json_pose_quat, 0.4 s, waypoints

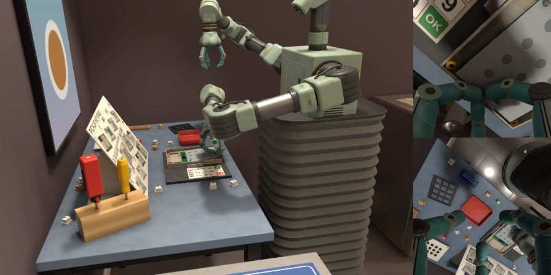R 340 -385 1190, 0 0 -100, -17 99 0, 52, tips 0 -34 146, 29 17 146, -30 17 147. L 378 -95 887, -4 -3 -100, 98 -19 -4, 7, tips 0 14 132, 7 -5 131, -6 -10 132. Base. Camera 606 1184 1446, -14 -93 -35, -99 16 -4
{"right": {"position": [0.340, -0.385, 1.190], "rotation": [0.001, 0.085, -0.996, 0.000], "gripper": 0.052, "thumb": [0.000, -0.034, 0.146], "index": [0.029, 0.017, 0.146], "middle": [-0.030, 0.017, 0.147]}, "left": {"position": [0.378, -0.095, 0.887], "rotation": [0.002, -0.771, -0.636, 0.027], "gripper": 0.007, "thumb": [0.000, 0.014, 0.132], "index": [0.007, -0.005, 0.131], "middle": [-0.006, -0.010, 0.132]}, "base": [0.000, 0.000, 0.000]}

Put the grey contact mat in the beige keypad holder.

{"right": {"index": [0.030, 0.017, 0.146], "middle": [-0.029, 0.017, 0.146]}, "left": {"position": [0.378, -0.095, 0.888], "gripper": 0.021, "thumb": [0.000, 0.019, 0.132], "index": [0.015, -0.009, 0.132], "middle": [-0.015, -0.011, 0.132]}}
